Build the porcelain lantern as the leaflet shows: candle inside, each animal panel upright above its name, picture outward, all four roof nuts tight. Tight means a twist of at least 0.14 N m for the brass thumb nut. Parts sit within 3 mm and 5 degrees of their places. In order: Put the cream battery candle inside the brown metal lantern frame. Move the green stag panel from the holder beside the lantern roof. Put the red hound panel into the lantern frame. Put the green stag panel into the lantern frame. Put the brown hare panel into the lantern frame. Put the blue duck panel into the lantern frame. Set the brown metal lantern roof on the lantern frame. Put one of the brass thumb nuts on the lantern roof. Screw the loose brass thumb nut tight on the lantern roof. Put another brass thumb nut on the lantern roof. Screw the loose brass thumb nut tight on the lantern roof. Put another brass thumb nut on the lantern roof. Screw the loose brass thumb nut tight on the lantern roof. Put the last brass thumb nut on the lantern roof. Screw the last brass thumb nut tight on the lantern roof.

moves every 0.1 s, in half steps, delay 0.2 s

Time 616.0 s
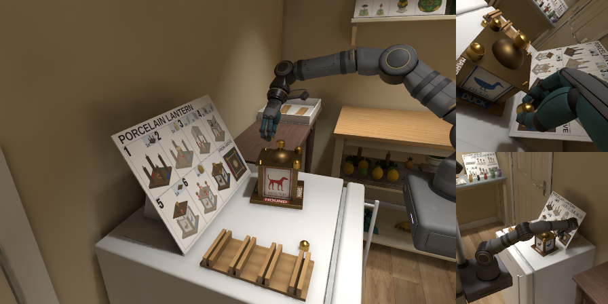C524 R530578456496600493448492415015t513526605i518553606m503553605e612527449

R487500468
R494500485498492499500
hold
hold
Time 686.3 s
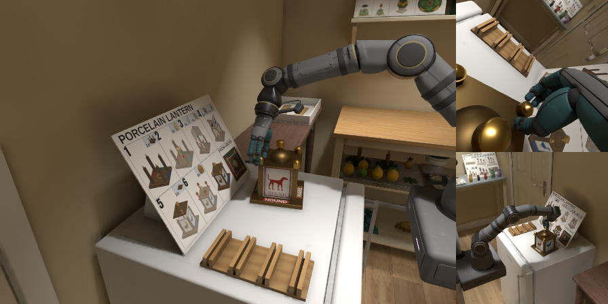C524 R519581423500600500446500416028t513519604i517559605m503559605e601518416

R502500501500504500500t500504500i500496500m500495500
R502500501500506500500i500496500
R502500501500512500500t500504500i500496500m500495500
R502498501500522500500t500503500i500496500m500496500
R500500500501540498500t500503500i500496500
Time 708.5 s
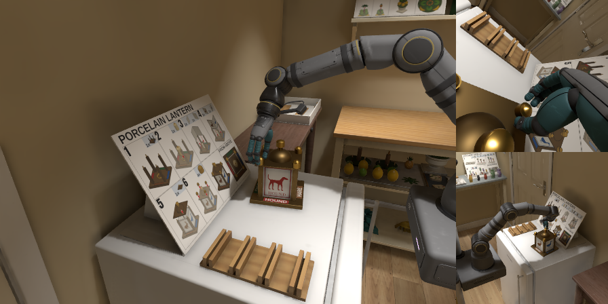C524 R519581423500600501447500415028t513519604i517559606m504559606e599518414

hold
hold
hold
R500500500500502500500t500505500i500494499m500494499
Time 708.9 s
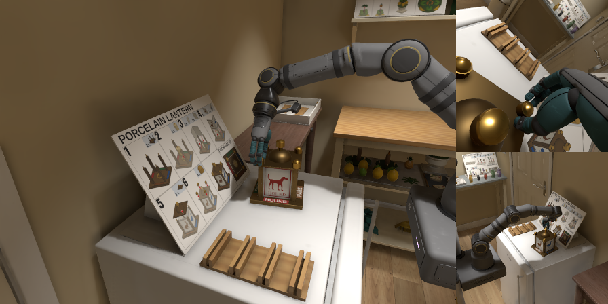C524 R520582423500600500455500411028t513519604i517559606m504559606e597520415

R500500500500506500500
R500500500500508500500i500494500m500494500
R502500501500512500500t500504500i500496500m500496500
R500498503500522500500t500506498i500497499m500499499
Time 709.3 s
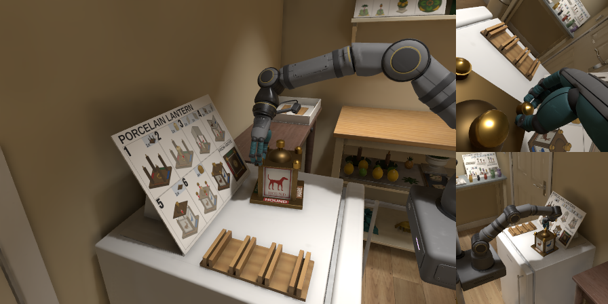C524 R519582423500600500453500412019t513523604i517554605m504554605e598519414

R500500503500538500500t502518494i500490496m500496497
R499498502500568500500t503527488i499484493m500492496
R498498499500594500500t503528487i499482492m500491496
R498498499502612501500i499481492m500490496
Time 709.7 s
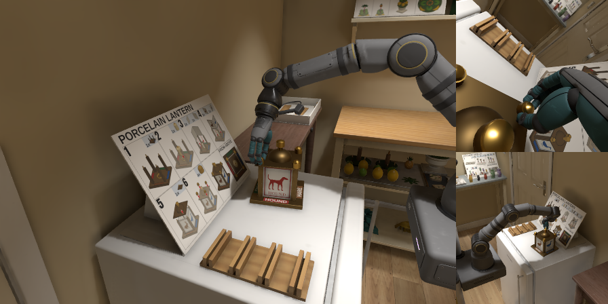C524 R520582423500600500436500423014t513526604i518552605m503553604e601515412

R499498502502620501500t504531485i499479491m501489496
R499498502502622501500t504534481i498478489m501488495
R499498502500620500500t506536479i497477488m501487494
R499498502500616500500t506533482i496480490m501488494
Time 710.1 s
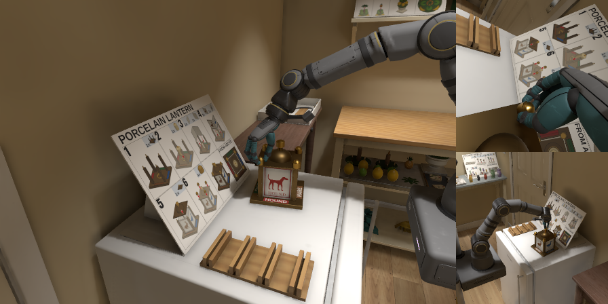C524 R520582423501600500402501479012t512527603i520550604m503552605e610504401

R499500502499610502500t506530485i497482491m501488495
R499500502499610502500t506527487i497483492m500489495
R499500502499614502500t506525489i497484494m500490496
R499498504502608501500t507523490i497485494e453534395
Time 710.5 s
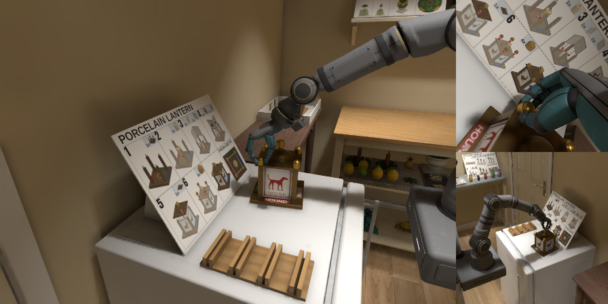C524 R519582423501600500407501536012t511527603i520551604m504553605e611502391

R498496503503596500500t507521491i496486494m501492496
R499496502503566500500t507520492i496486494m501492497
R500496503502536501500i497487494m501493497
Rt507520493i497487495
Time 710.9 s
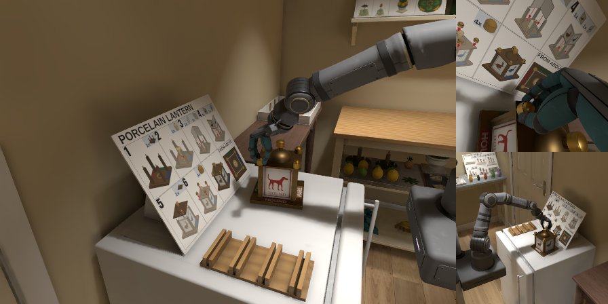C524 R519582423500600500447500585012t511527603i519551605m503552605e603508372

hold
Rt507522491i498486494m500492496
R502498504500502500500
R502498504498528499500
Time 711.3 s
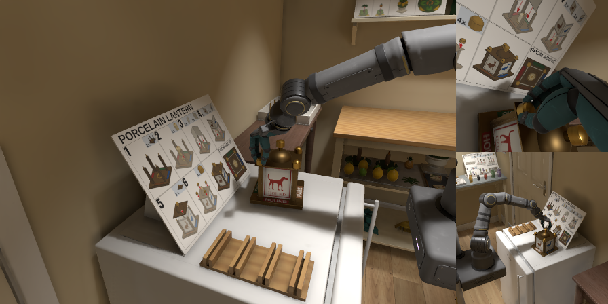C524 R519582423499600501451499587013t511527604i518552605m504553605e602508371

R505498504498566499500t508524489i499484493m501491496
R505498504498572499500t508525489i499483493
R505498504501552498500
hold
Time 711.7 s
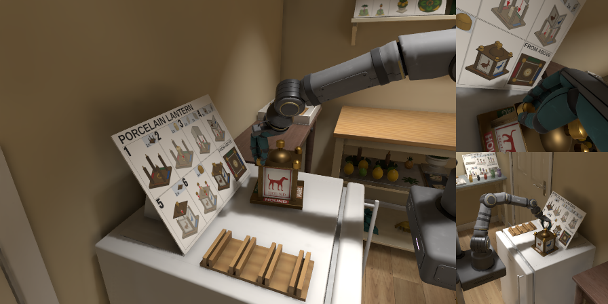C524 R519582423500600500470500595013t511527604i518552605m503552605e600511369

R508498503i499484493
hold
Rt508523490i499485494
R508498503498514499500
R508498503498534499500
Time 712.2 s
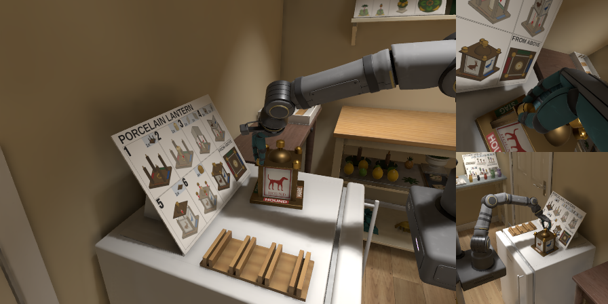C524 R519582423500600501484499599013t511527604i518551605m503553605e595515366

R508498503500538500500
hold
R510498503500512500500t509522491i499486494m501491496
hold
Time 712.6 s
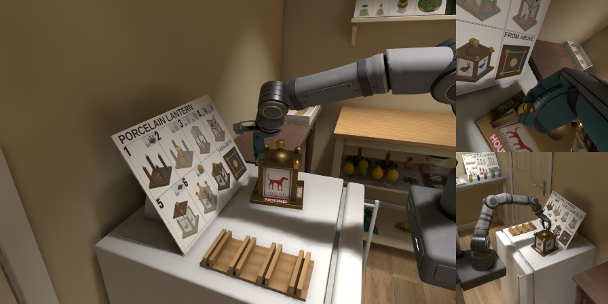C524 R519582423500600501500499600012t510527604i518551605m503553605e592518366

hold
R508498503498522499500
R508498503498538499500t510521491i498486494
R508498503498538499500
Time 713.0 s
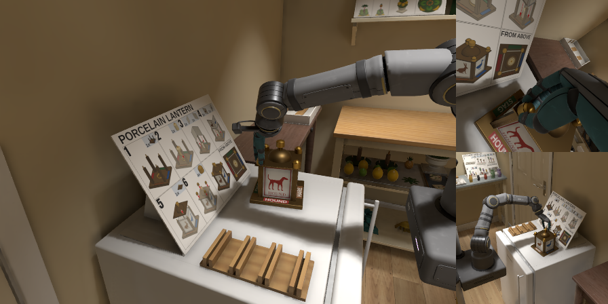C524 R519582423499600501502499600012t511527604i519551605m503553605e592519366

hold
Rt511523491i497486494
hold
Rt512523490i498485494m501490496
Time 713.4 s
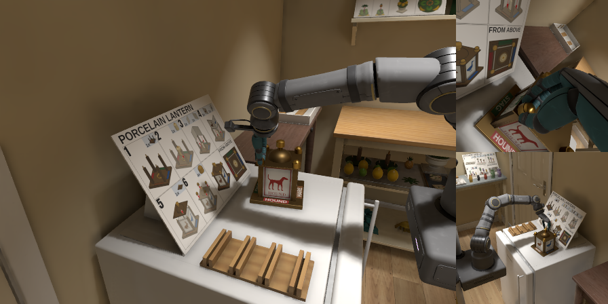C524 R519582423500600501518500598012t510527604i519551604m503553605e589522367

R512498501498506499500
R510498500498522499500
R509498502498538499500
R509498502500536497500
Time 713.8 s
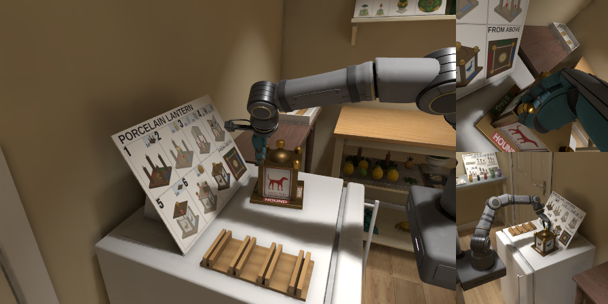C524 R519582423499600500520500598013t511527604i519551605m504553605e588523367

Ri497484494m500487495
R510498497t494515494i498490496m500491497
Rt492506498i499492497
Rt492499501i501495498m500497499
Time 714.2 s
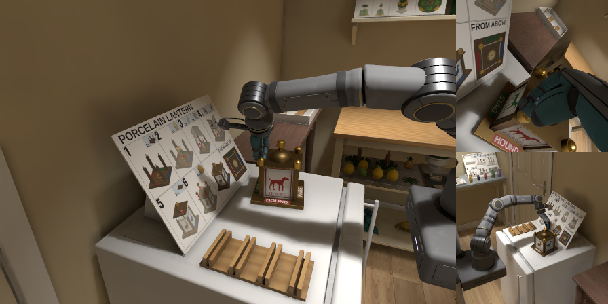C524 R519582424500600501536499593000t522544598i517545603m504547603e585526369

Rt493496503i500496499m500498500
R503502492497500500500t493491504i501500500m500502500
Rt491482506i501508501m499508501
R502502494t490475506i501513501m499512501
Rt490473506i500512501m500511501
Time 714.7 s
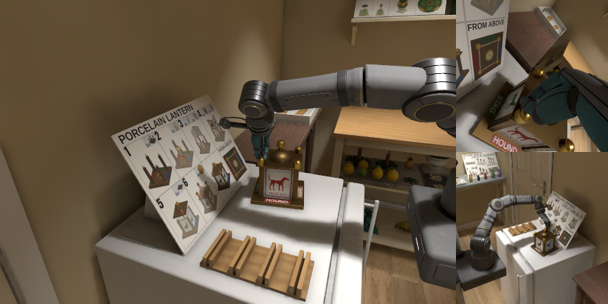C524 R520581424500600501536499593000t523543598i517547604m504548604e585526369

Rt488470506
Rt486469504i500503500
Rt484467504
Rt482466502
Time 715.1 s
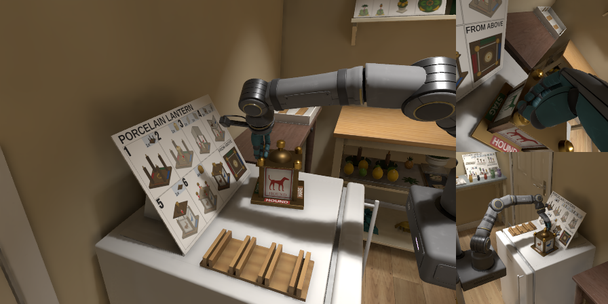C524 R519581425500600501536499593011t522536600i517560605m504560605e585526369

Rt490486500
Rt502507500
Rt507514501
hold
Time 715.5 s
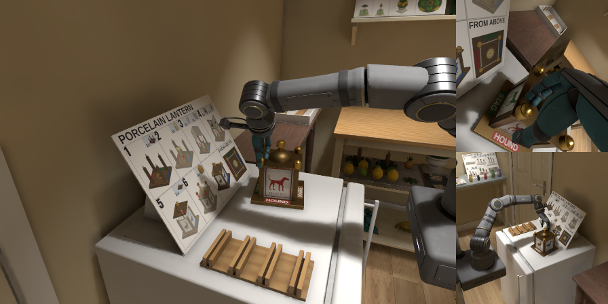C524 R520581423500600500536500593045t505503604i518561605m504561605e585526369

Rt503507500
hold
hold
hold
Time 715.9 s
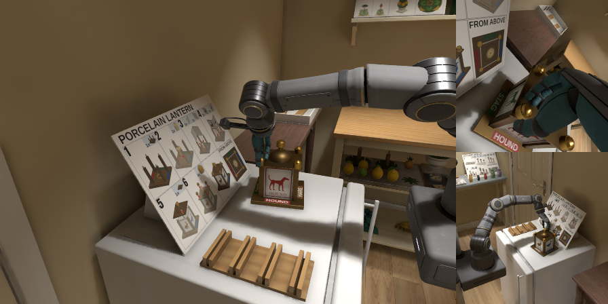C524 R520582423500600500536500593031t512517605i518561605m504561605e585526369

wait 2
R500500500500496500500
R499498502500490500500t501506499i500496499m500498499
R499496502500478500500t500501500i500499500m500499500
R500494503500462500500t501508498i500495499m500497499
R500492503500428500500t500498500i500501500m500500501
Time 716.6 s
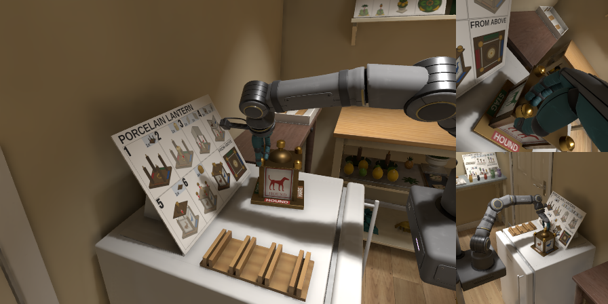C524 R519582423500600500533500594026t513521604i518559605m504560605e586525368

R502492501500398500500i500501501
R503494502500374500500t499497501
R502496501500366500500
R502502501499366502500
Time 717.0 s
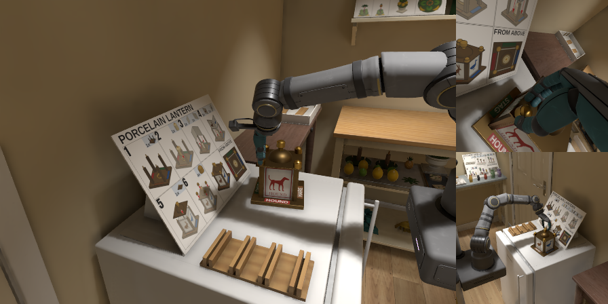C524 R519581423501600500500500600027t513520604i518559605m504560606e593518367

R500502500499368502500
R502502501499376502500
R500498503500382503500
R499496504500398503500
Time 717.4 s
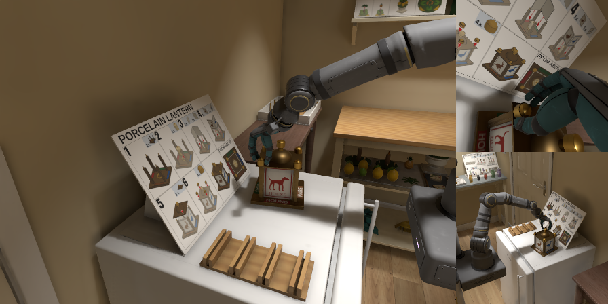C524 R520582423501600500424501564029t512518605i518559606m504560606e608503382

R499496504500418503500
R498498503498444503500
R497500500496468502500
hold
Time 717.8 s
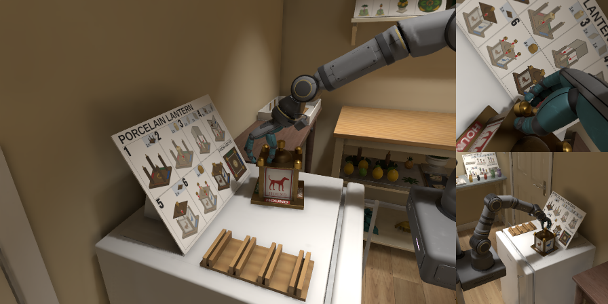C524 R520581423501600502402500517029t512518605i518559606m504560606e611502393

hold
hold
R503500500
R504500495
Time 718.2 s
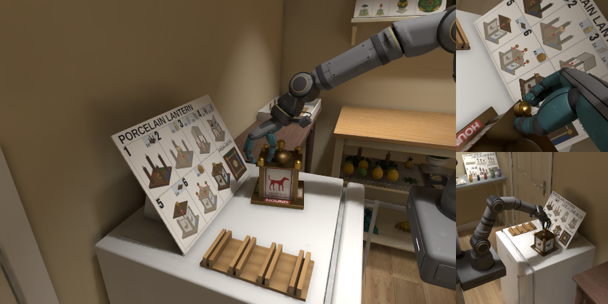C524 R519582423500600500400500503029t512518605i518559606m504560606e611503397

hold
R502500497
hold
hold
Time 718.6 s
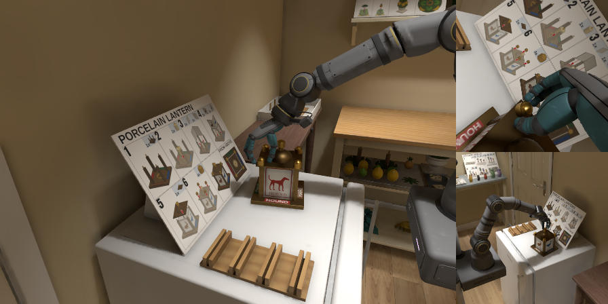C524 R520582422500600500400500503029t512518605i518559606m504560606e612502396

hold
R499500502500502500500t500507500i500494500m500494500
R499500502500504500500
R499500502500506500500t500506500i500493500m500494500
R502500501500510500500t501504499i500496499m500497499
R502498501500518500500t502519493i499487495m500494497
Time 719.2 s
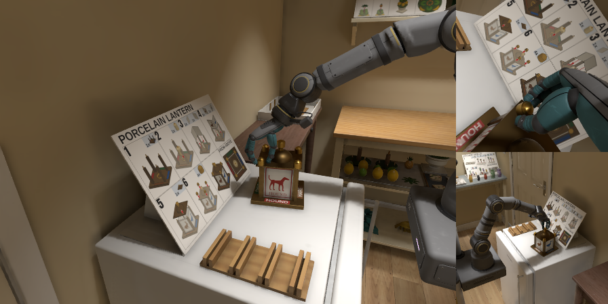C524 R520582422500600500400500504020t512523605i518555606m504556606e612502396

R502498501500528500500t504532485i499478490m500490495
R500498500500540500500t505533483i499476489m500489495
R499498502500546500500t506534482i500475488m500488495
R500498503500536500500t507533483
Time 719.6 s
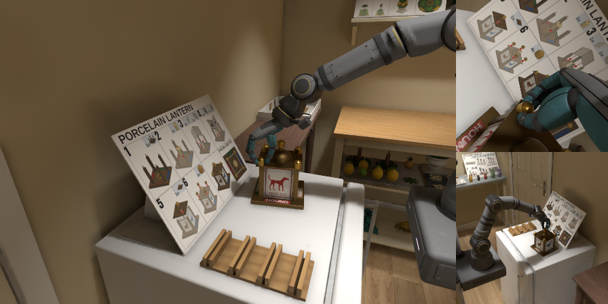C524 R520582422500600500401500513013t511527604i517553605m504552605e612502394

Rt508530486i499478491m501490496
Rt510525489i499482493m501492497
Rt510520493i499487495m501494498
R500498503t508513496i498491497m500496499
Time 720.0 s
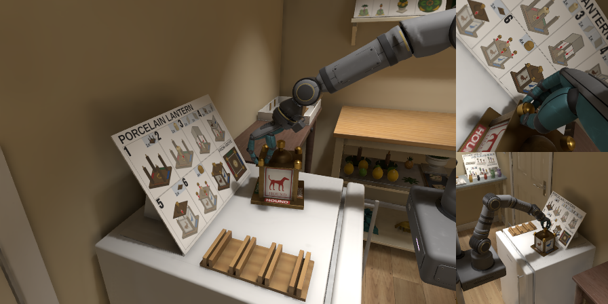C524 R520582422500600500406500534012t508527604i519551605m503552605e611502390

R500498503500506500500t508507498i500494498m500498499
R500500503500534500500t507506498i499495498
R502502501498566499500
R502498501500568500500t507512497i499492497m500497499
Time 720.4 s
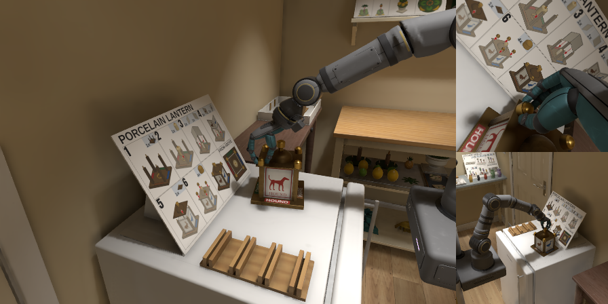C524 R520582423500600500408500538015t510525604i518553606m504552605e611502388

R500498503502546501500t506521493i499486495m500493498
Rt505530486i498479491m500488495
Rt506535481i498476488m501486493
Rt505534482i495478489m501488494
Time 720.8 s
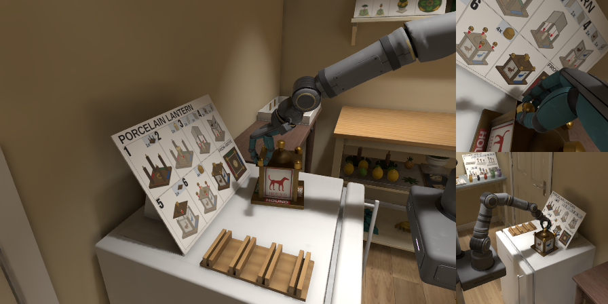C524 R520582422499600500423500563013t513527604i519551605m503553605e609503381

R500498503500502500500t504529486i494481491m501490495
R500498503498518499500t504524490i496484493m501492497e488508476
R500498503498542499500t503519493i497487495m501494498
R500498503500546500500t503514495i497490496m501495498
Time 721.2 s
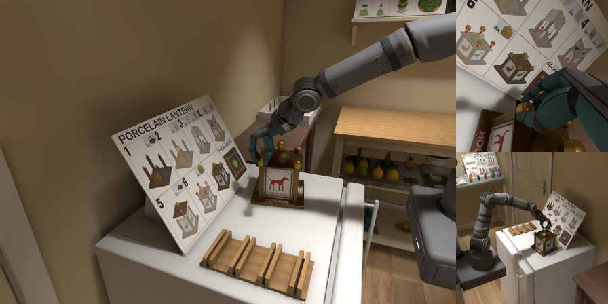C524 R520582422499600500424499565011t514527604i520551605m503551605e608503380

R502498504502534501500t504510497i498492497m501496498
Rt506507498i498495498m501496498
Ri498495499m501495498
Rt507513497i498493498m500494498
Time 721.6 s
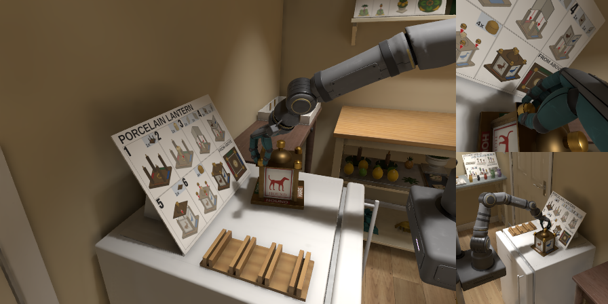C524 R519582422499600500439499579013t510526604i519551605m503553606e605506374

Rt507516495i498490496m500493497
R504498505500498497500t502507498i499496498m500497499
R505500506500494497500t496499500i500501500m501500500
R505498506498482499500t495497500i500502500m501501500
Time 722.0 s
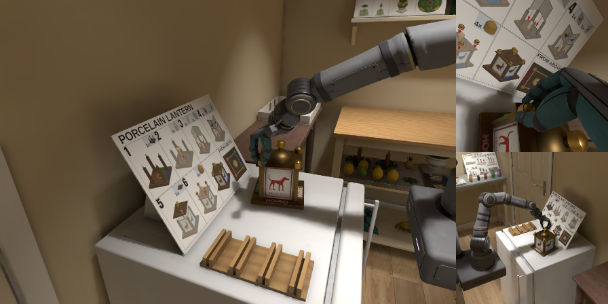C524 R519582422499600500440499580012t516528604i519550605m503553605e605506373

R504496505498468499500t496497500i500502500m500502500
R503494502498446499500t497497500i500502500m500503500
R502496501498426499500t499496500i500503500m500504500
R502498501500410500500t500496500i499506500m500504500
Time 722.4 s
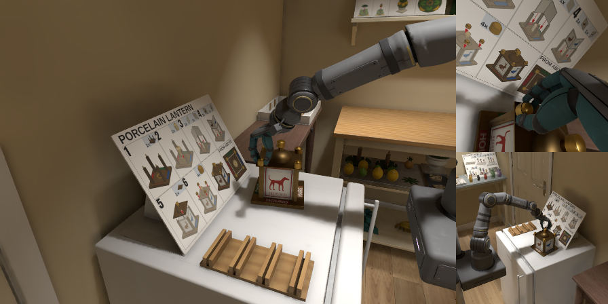C524 R520581422500600500428500569019t512523604i519554605m504555606e607504378

R500498503499404502500t501497500
R500498503500414503500i499503500
R499500502500430503500
R500500500499454502500
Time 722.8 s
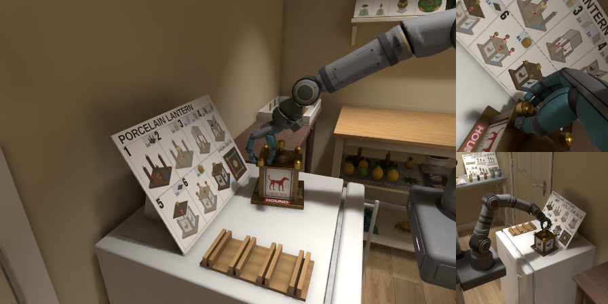C524 R520582422501600500405501531027t512520604i518560605m504559606e611502388

R500500500499474502500
hold
R499500502
hold
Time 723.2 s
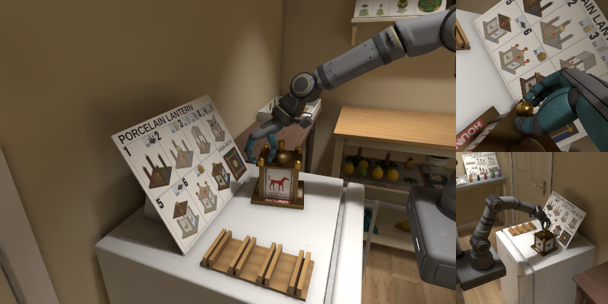C524 R520582423500600501400500504028t512519604i518560605m504559606e612502396

Rt500502500i500499500m500498500
R500500500498502499500t500506500i500495500m500494500
R500500500497504500500i500495500
R500500500499506502500t500505500i500495500m500494500
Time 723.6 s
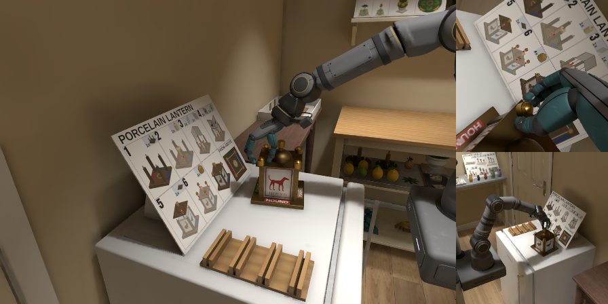C524 R520582422500600500400500504024t512521605i518558605m504557606e612502396

R500500500499508502500i500496500m500498500
R500500500500514500500t501511497i499493498m500496498
R500500500500524500500t503524490i499485494m500492496
R500500500500538500500t505531484i499480491m500489494
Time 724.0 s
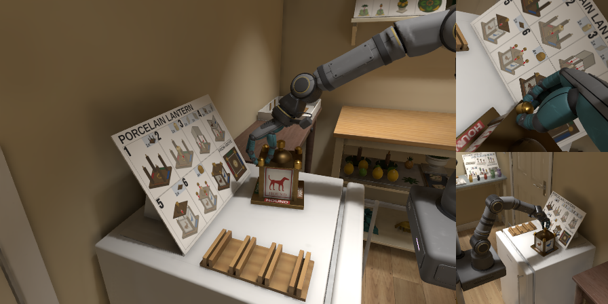C524 R520582422499600499400500509016t512525605i518554606m504553606e612502395

R500498500500546500500
R499498502500540500500t507532483i498479490m501489495
hold
R499498502500510500500t509530485i496482492
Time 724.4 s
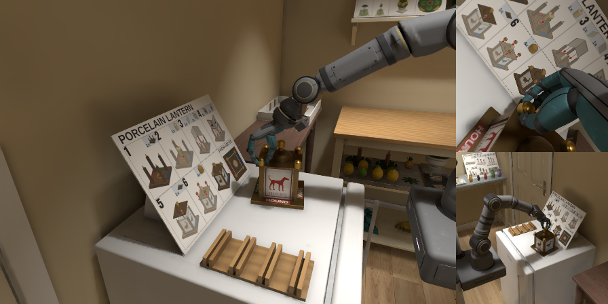C524 R520582422500600499405500531011t509528603i521551604m503552605e611502390

Rt509527488i493491496
Rt510523490i493494497m500491496
R499498504500502500500t510519493i494495498m500493497
R500500507500526500500t511515494i496496498m501493497
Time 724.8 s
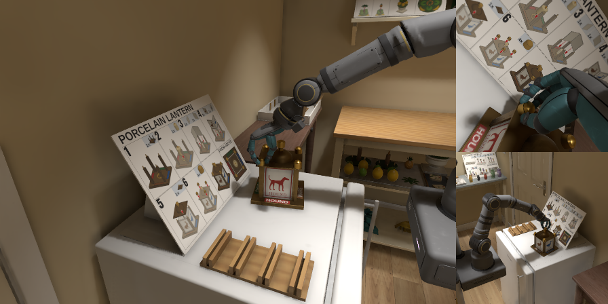C524 R520582422500600499406500535011t507528603i520549604m503554605e611502389

R500500507501560498500t512514495m501492496
R500498510501566498500m501491496
Rt503520492i499491497m501487495
R506496512502520501500t500523487i499485492m501482491
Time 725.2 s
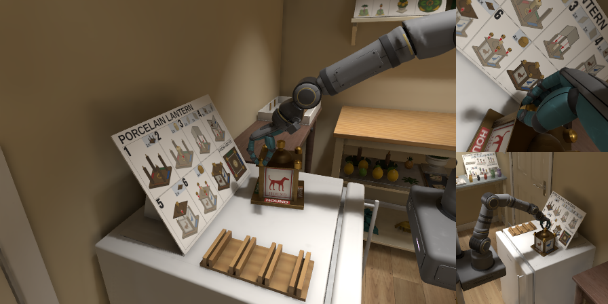C524 R519582421500600499414500551007t517532602i518548603m503555605e610502386

Rt498523486i499484492m501486494
Rt497520488i498483491m502486494
Rt496514493i498485494m503488496
Rt496510495i498488495m501489496
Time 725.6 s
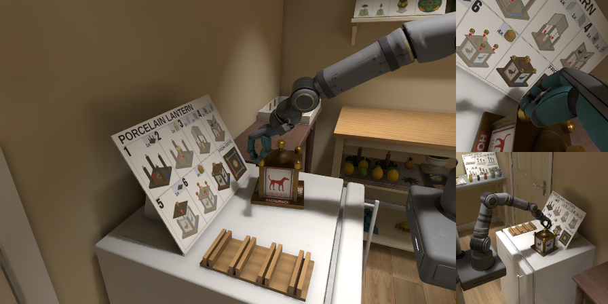C524 R519582422499600500421499562000t521542598i519547603m502551604e608503380

Rt495505498i500492497m501492497
Rt494491503i502501500m500502499
Rt493478505i501512502m500510500
Rt492474506i501515502m500511501
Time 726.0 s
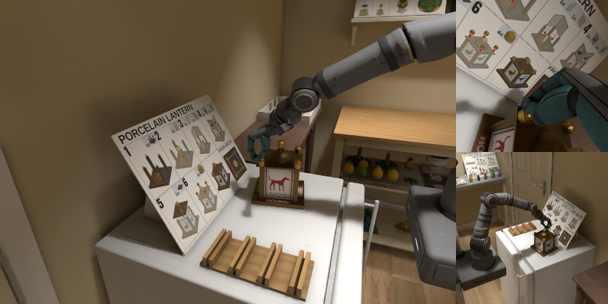C524 R518582422499600500422499562000t521543599i516546603m503550605e608503380

Rt489470506m500509501
Rt487470505
Rt486471503m500501500
Rt492485500
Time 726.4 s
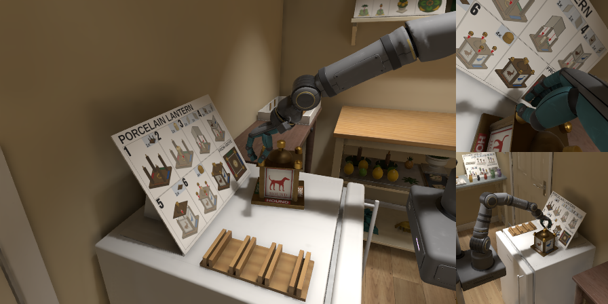C524 R519581422498600500422499562019t519529602i517560605m503561605e608503380

Rt501503500
Rt504509500
Rt504509500
hold
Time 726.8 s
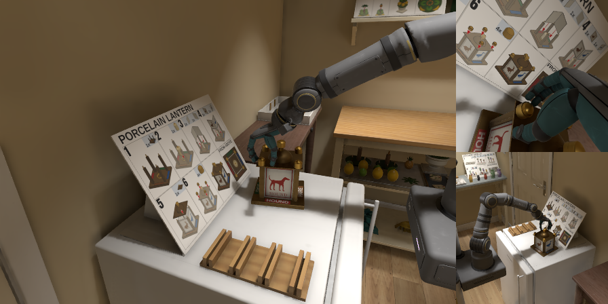C524 R520582422499600500422499562036t510512604i517561605m503561605e608503380

Rt501503500
hold
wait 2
R500480503t500496500i501504500m500504500
R503460502t500490500i501510500m500510500
